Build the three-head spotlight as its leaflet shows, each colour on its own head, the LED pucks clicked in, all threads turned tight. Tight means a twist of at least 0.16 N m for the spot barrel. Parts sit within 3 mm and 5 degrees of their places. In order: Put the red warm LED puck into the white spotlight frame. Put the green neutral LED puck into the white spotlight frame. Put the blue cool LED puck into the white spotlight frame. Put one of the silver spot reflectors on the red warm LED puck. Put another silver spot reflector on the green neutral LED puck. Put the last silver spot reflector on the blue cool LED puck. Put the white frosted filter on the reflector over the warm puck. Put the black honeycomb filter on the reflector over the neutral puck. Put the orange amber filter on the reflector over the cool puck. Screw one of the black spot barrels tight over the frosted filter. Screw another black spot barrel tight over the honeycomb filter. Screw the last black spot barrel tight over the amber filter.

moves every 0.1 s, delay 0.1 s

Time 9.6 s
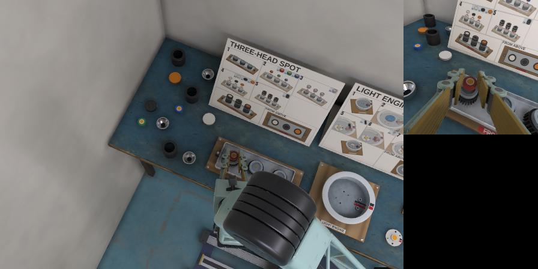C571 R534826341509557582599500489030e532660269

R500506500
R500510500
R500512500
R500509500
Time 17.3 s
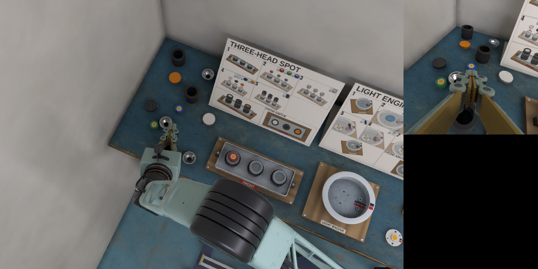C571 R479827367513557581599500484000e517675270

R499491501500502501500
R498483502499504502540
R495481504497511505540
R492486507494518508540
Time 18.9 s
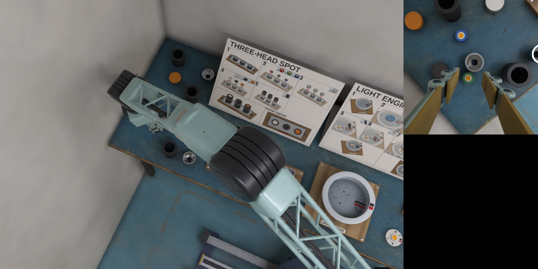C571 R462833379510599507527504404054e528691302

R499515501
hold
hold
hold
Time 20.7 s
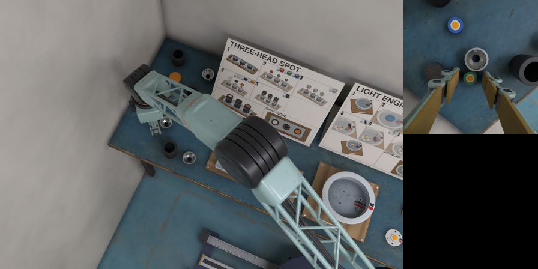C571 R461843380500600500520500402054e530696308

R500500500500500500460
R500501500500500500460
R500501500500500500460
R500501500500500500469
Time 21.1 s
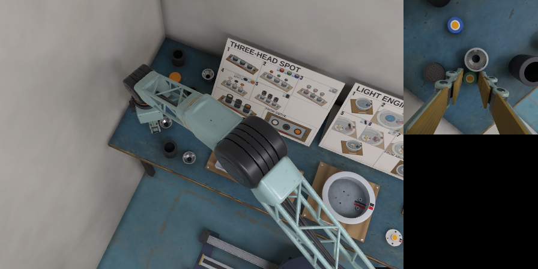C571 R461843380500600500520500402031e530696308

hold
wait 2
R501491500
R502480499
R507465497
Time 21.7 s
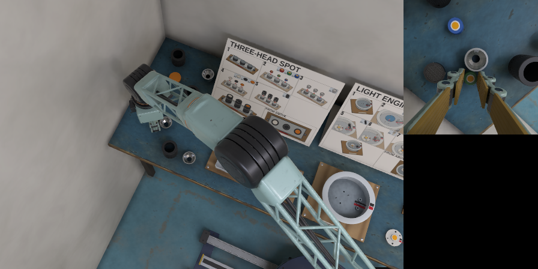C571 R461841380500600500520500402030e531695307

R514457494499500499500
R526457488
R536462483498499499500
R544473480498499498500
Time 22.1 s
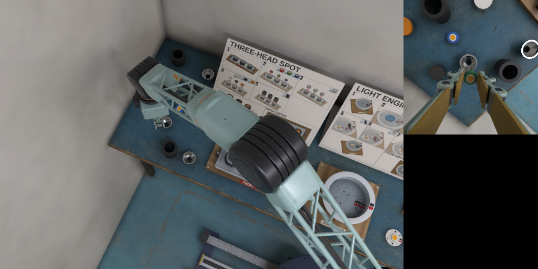C571 R469825376500600501521501402030e537682303

R548482478497499498500
R550491476497499497500
R552495476
R552498476498499498500
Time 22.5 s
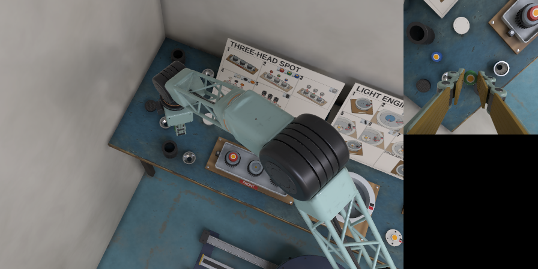C571 R488818367500600500522500403030e549665296

R552500476
R552499476
R553499476
R552499476
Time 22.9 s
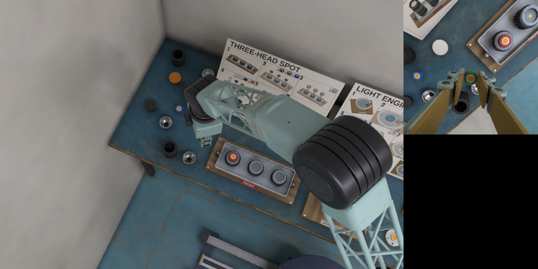C571 R510817357500600499523500403030e561653291

R552500476
R552500476
R552500476499501499500
R552502476
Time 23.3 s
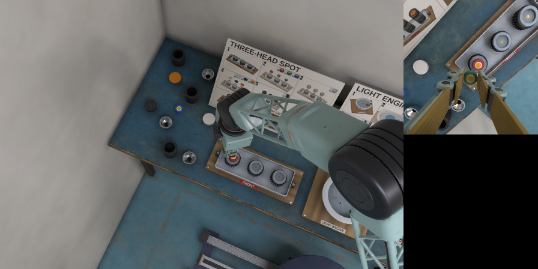C571 R531817346499600499523499403030e573643285

R551506476500501499500
R546514479500502498500
R539519482500502498500
R524520489
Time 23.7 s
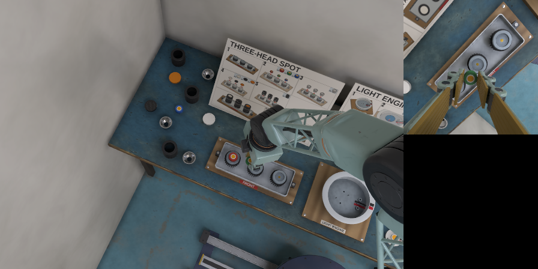C571 R551821337498600501521501402030e584637282

R511516494
R502510499
hold
R500500500
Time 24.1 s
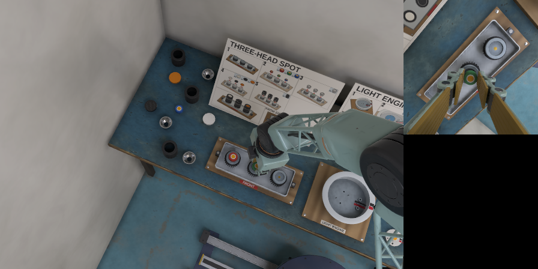C571 R556827334500600500520500402030e584639285

hold
R500501500
R500505501
R500509501
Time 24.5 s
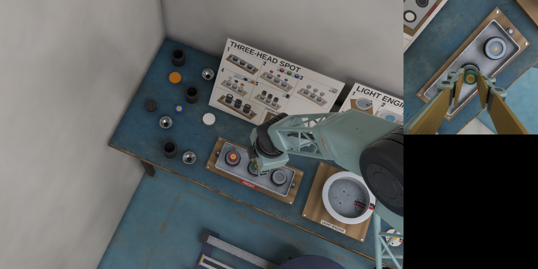C571 R556827334500600500520500402030e584639285

R500511501
R500510500
R500510499
R500511499
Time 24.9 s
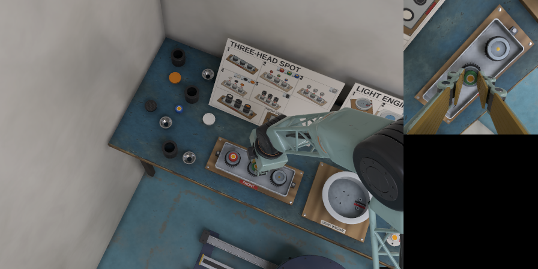C571 R556831335500600500520500402030e582641288

R500512499
hold
R500504499
R501497499
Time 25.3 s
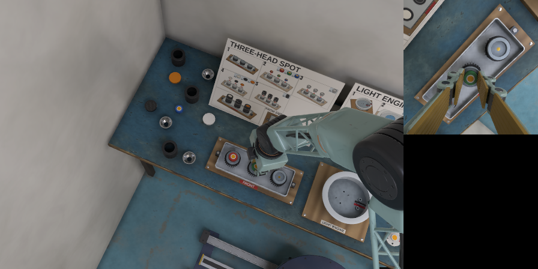C571 R556831335500600500520500402031e582641288

R501495499
hold
hold
R500495499500500500515
hold
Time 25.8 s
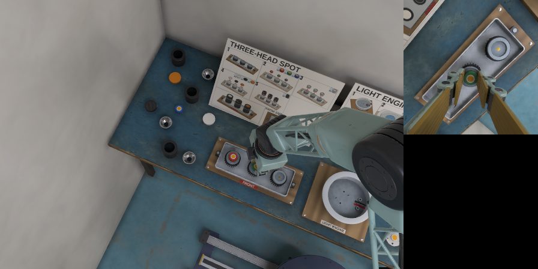C571 R556831335500600500520500402030e582641288

hold
hold
R499496502
R496487503500498499500
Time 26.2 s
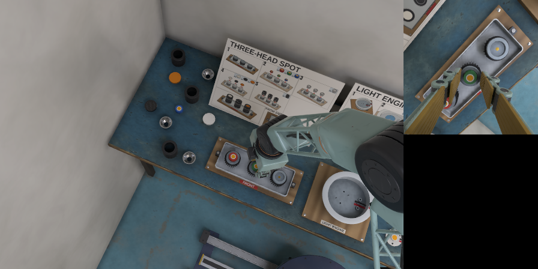C571 R556830335500600500520500402046e583640287

R487481510501494497508
R474481520502489494500
R464487530503485490500
R458494534504482488500
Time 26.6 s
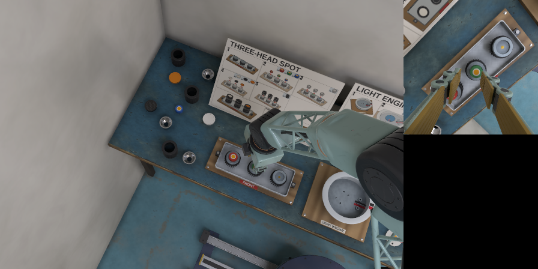C571 R550823339503600502528501404051e581639284

R454501536507482487500
R454505537509482487500
R453507537511483486500
R454508538512484486500
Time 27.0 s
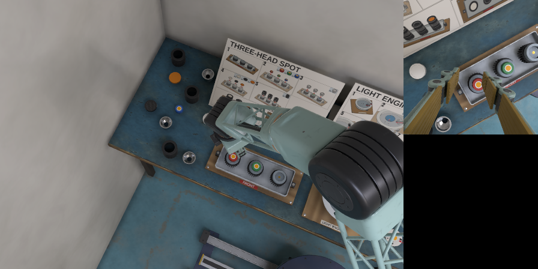C571 R533822354519598511551499414054e564648286

R453508537513484487500
R454507538515485487500
R454507537517486487500
R453508537518486487500
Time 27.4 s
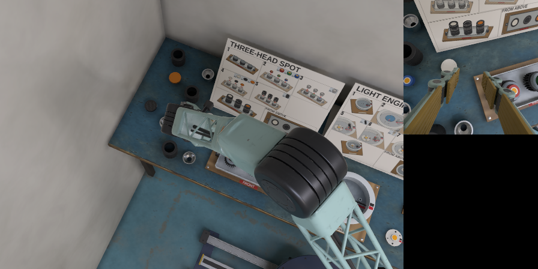C571 R514825369534590529568498427054e544663288

R454510537518486488500
R454512537519487488500
R457517535519488490500
R460523531518489491500
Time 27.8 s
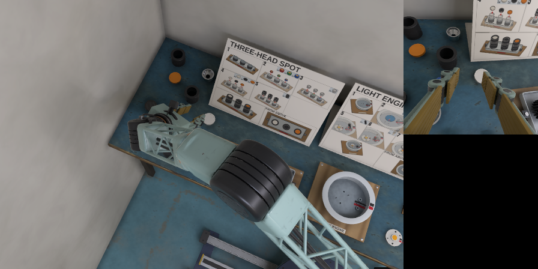C571 R496828384542575552580497439054e525681289

R471525523515491494500
R483523512510493497500
R494514505
R499507502
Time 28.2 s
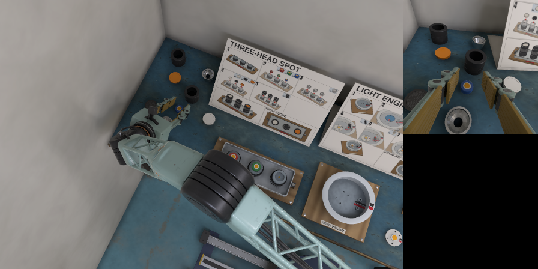C571 R484838394543560567585498447054e512700290

R500503500502498501500
hold
R500500500
R500500501500500500500
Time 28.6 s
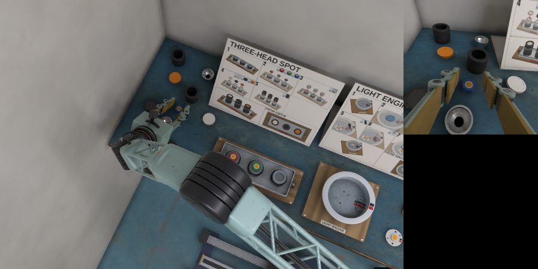C571 R483839394541559570586500449054e512701290

R500502501
R500506500
R500508500
R499508500
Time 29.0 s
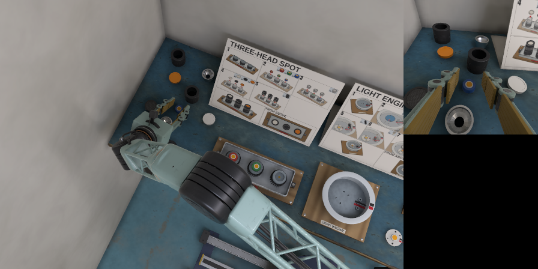C571 R483840394541559570586500449054e511701290

R499505501500500500460
R500503501500500500460
R500501500500500500460
R500500500500500500460
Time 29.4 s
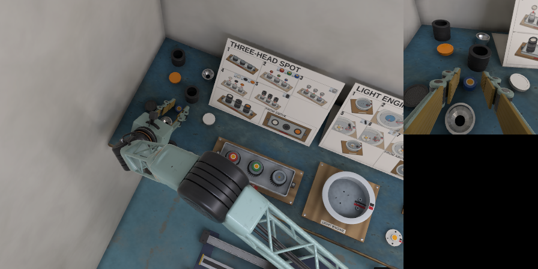C571 R483843395541558570586500449043e511703291

R500500500500500500469
hold
hold
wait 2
R503492497
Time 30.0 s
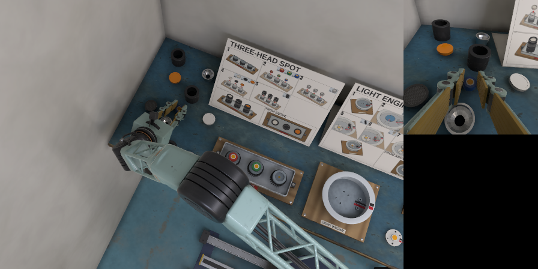C571 R483843395541558570586500449030e511704291

R509484493
R520478484500501500500
R531480477499503500500
R539482471499504500500
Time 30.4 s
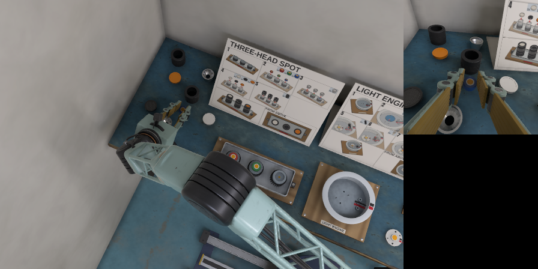C571 R489836390540558571586501450030e513697288

R543485468499505499500
R544488467499505498500
R544489467499506498500
R544491467499506498500
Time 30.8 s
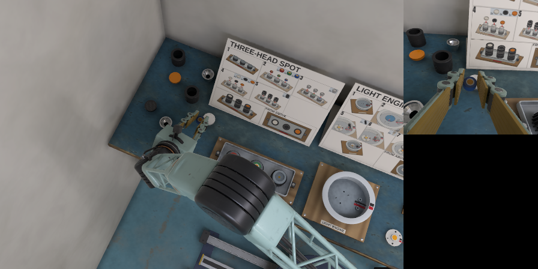C571 R506830377542558570585502447030e520682283

R544492467498506498500
R544493467499506498500
R545494466499506499500
R544493466499505499500
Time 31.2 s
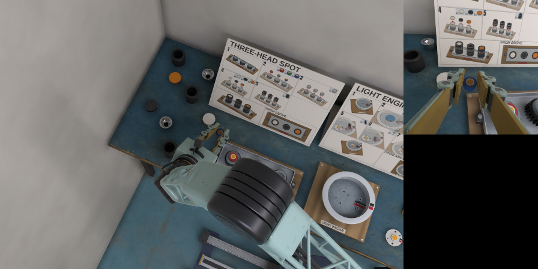C571 R524827363545558567582502443030e526672278

R545493466498505498500
R545493467498506498500
R545493467499506498500
R545494466499506498500
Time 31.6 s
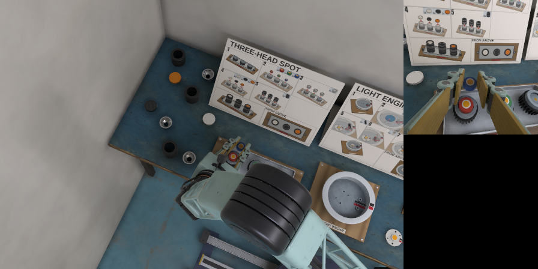C571 R542824349548559565580502440030e531663273

R544495466499505498500
R544496467499505499500
R544498467499506499500
R542502469
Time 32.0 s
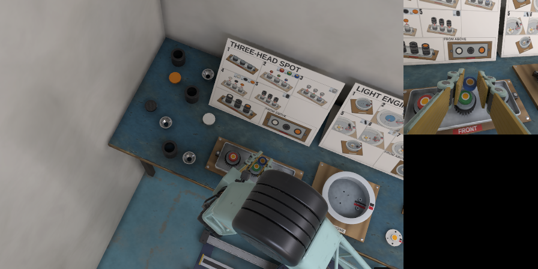C571 R560822334550559563577502437030e535657269

R537507473499505498500
R526511481
R514512490
R506508496
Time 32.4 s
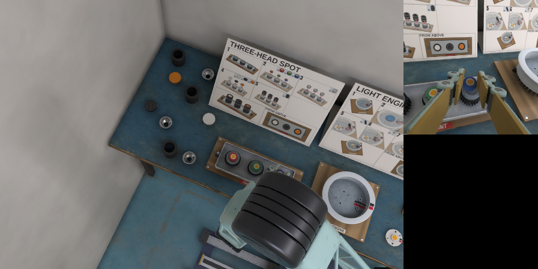C571 R573825324553558561575501434030e535657268

R502503499
hold
hold
hold
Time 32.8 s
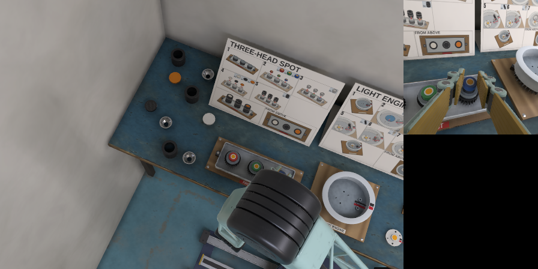C571 R574826324555558560574500433030e533659269

R500505500
R500509500
R500511501
R500509500
R500508501
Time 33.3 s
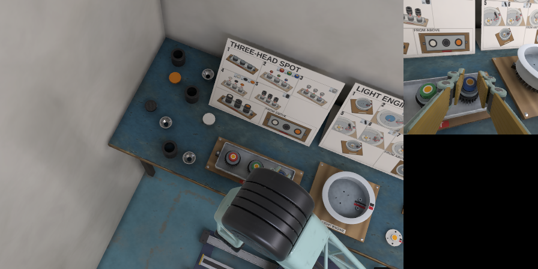C571 R574829324555558560574500433030e531662271

R501508501
R501509502
hold
R501503500
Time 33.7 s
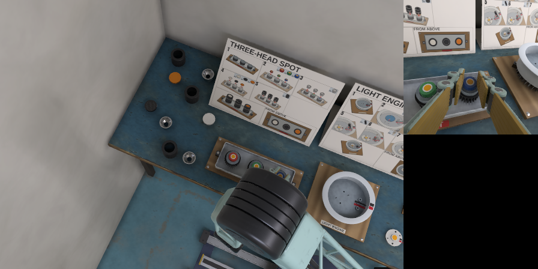C571 R574830324555557561574500433030e529664272

R500499499
R500498499
hold
hold
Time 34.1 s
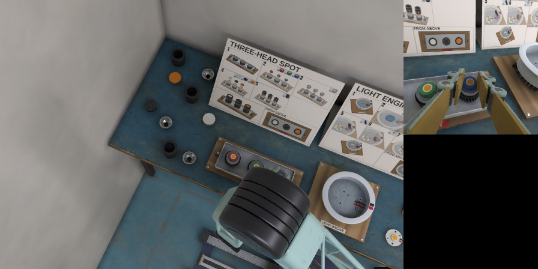C571 R574830324554558560574500433030e530663272

R499497499500500500516
hold
R499498498
hold
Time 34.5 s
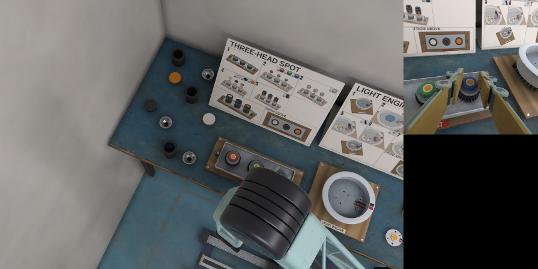C571 R574830324554558560574500433042e531662271

R497497501500499500500
R491492503500497500500
R480489505500492500524
R467490508500487500500
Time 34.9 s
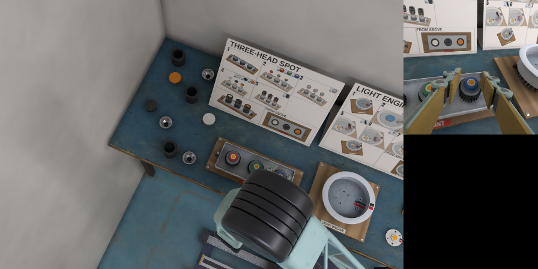C571 R572828324553559561575500434046e531661270

R458492510500483500500
R455494512500481500500
R453496512500480501500
R452498511501480501500
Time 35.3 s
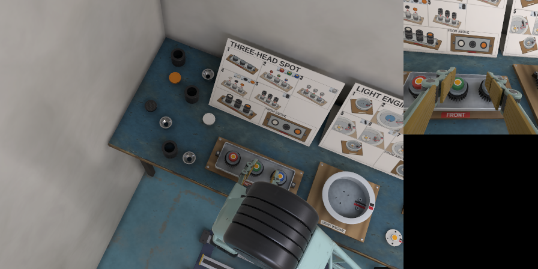C571 R557825328540559571587499452070e531657264

R452498511501480501500
R452499512500479501500
R453499512500479501500
R453500511500479502500
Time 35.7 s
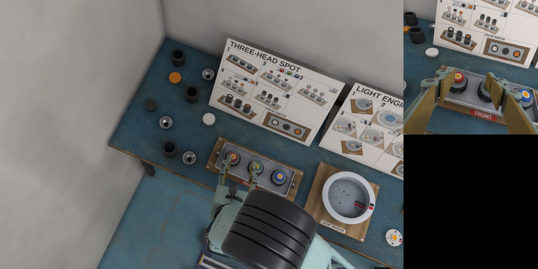C571 R537824333520559579597499476070e531657261

R453500511500479502500
R453501511500479502500
R452504511500479501500
R452508511500479502500
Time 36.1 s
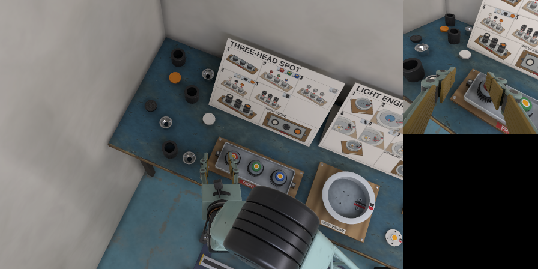C571 R518824338498559581600499504070e531657263

R456514511500479502500
R460521510499481502500
R470524507499485502500
R484521504499491502500
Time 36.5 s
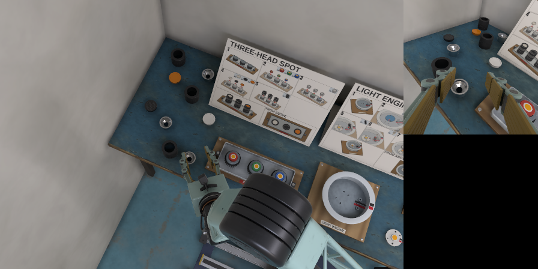C571 R499829343477559578596499529070e530662270

R495514501
R499507500
hold
R500501500500499500500
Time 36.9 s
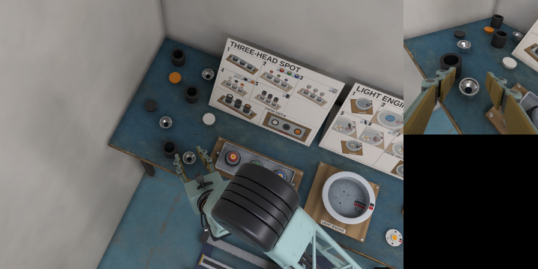C571 R495835344471559576593500536070e527668275

hold
R500500500
R500503500
R500509500
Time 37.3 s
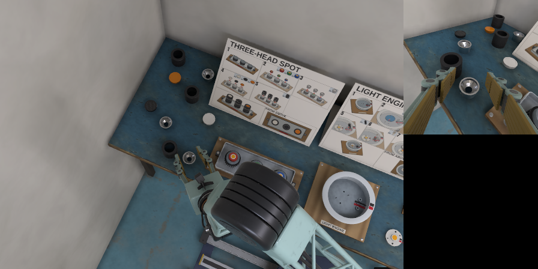C571 R495835344470559575593500537070e527668275

R500514500
R500513500
R500509500500500500460
R500505500500500500460
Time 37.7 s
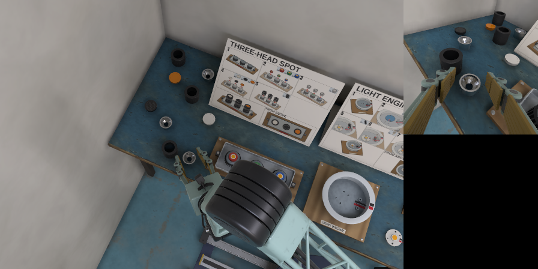C571 R495840344470559575593500537070e524672277

R500502500500500500460
R500501500500500500460
R500500500500500500460
R500500500500500500490
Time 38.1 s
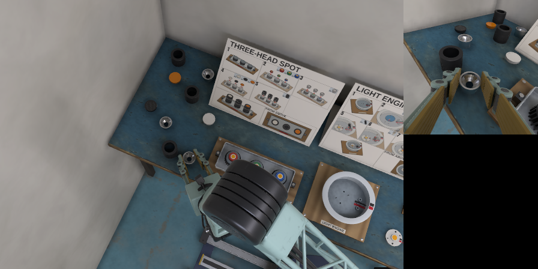C571 R495841344470559575593500537046e524674278

R500500500500500500490
R500500500500500500490
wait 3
R502491500
R505482500500501500500
R515471499499505500500
R525467499499510500500
